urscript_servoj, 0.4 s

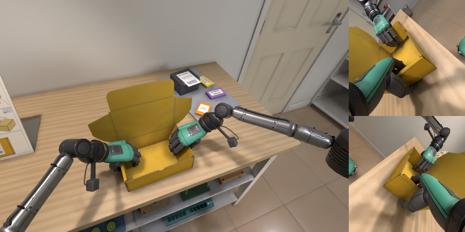R joints 74 46 -82 83 116 -53 -76, 528 -113 27, 16 14 -98, -6 99 13, 38, tips 15 25 124, 22 79 125, 4 78 126, -13 75 122, -27 73 110. L joints 58 38 -59 84 87 -64 -57, 537 102 18, 15 0 -99, -7 100 -1, 38, tips 15 -20 124, 21 -73 125, 4 -73 125, -13 -74 121, -27 -76 109. Torso joints 283. Base. Camera 183 72 614, 64 -27 -72, -35 -94 3
servoj([1.2860, 0.8108, -1.4388, 1.4499, 2.0328, -0.9171, -1.3327]) # right
rq_move(154) # right
set_thumb([0.015, 0.025, 0.124]) # right
set_index([0.022, 0.079, 0.125]) # right
set_middle([0.004, 0.078, 0.126]) # right
set_ring([-0.013, 0.075, 0.122]) # right
set_little([-0.027, 0.073, 0.110]) # right
servoj([1.0182, 0.6712, -1.0281, 1.4619, 1.5209, -1.1083, -1.0033]) # left
rq_move(155) # left
set_thumb([0.015, -0.020, 0.124]) # left
set_index([0.021, -0.073, 0.125]) # left
set_middle([0.004, -0.073, 0.125]) # left
set_ring([-0.013, -0.074, 0.121]) # left
set_little([-0.027, -0.076, 0.109]) # left
set_torso([0.283])
set_base([0.000, 0.000, 0.0000])

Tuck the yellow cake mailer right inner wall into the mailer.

servoj([1.3101, 0.8078, -1.4664, 1.4575, 1.9744, -0.9139, -1.2790]) # right
rq_move(168) # right
set_thumb([0.015, 0.029, 0.124]) # right
set_index([0.021, 0.078, 0.125]) # right
set_middle([0.004, 0.077, 0.125]) # right
set_ring([-0.013, 0.074, 0.121]) # right
set_little([-0.028, 0.068, 0.109]) # right
servoj([1.0136, 0.6669, -1.0478, 1.4430, 1.4988, -1.1153, -1.0124]) # left
rq_move(195) # left
set_thumb([0.015, -0.021, 0.124]) # left
set_index([0.022, -0.063, 0.124]) # left
set_little([-0.028, -0.075, 0.109]) # left
set_base([0.000, 0.000, 0.0002])
